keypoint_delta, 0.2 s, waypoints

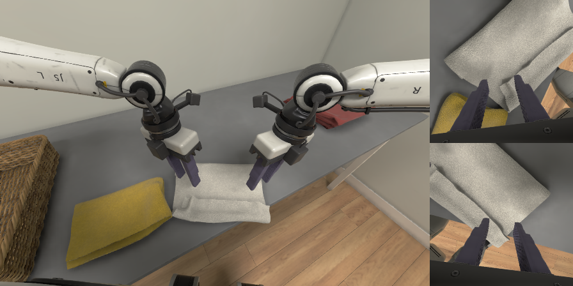R 118 368 217, -15 99 -5, 85 15 51, 43. L -74 369 229, 15 99 -5, 82 -15 -56, 46. Base. Head 6 46. Camera 1234, 0 72 70, 100 0 0

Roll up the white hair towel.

R499499509502500495491500510 L497499509501499491506500512 B500500500
